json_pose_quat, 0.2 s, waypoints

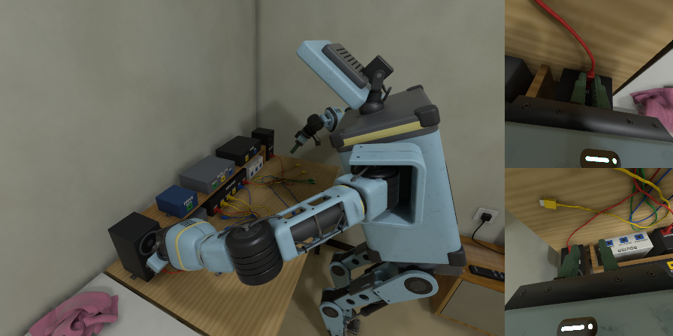R 462 -401 141, 51 0 -86, 0 100 0, 35. L 629 485 33, 47 0 -88, 0 100 0, 12. Base. Camera 104 805 706, 41 -77 -48, -89 -46 -1
{"right": {"position": [0.462, -0.401, 0.141], "rotation": [0.262, 0.000, 0.965, 0.001], "gripper": 0.035}, "left": {"position": [0.629, 0.485, 0.033], "rotation": [0.241, -0.001, 0.970, -0.001], "gripper": 0.012}, "base": [0.000, 0.000, 0.000]}

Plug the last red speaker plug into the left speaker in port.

{"right": {"position": [0.459, -0.394, 0.140], "rotation": [0.262, -0.009, 0.965, 0.003], "gripper": 0.029}, "left": {"position": [0.629, 0.485, 0.034], "rotation": [0.242, 0.000, 0.970, -0.001], "gripper": 0.028}}
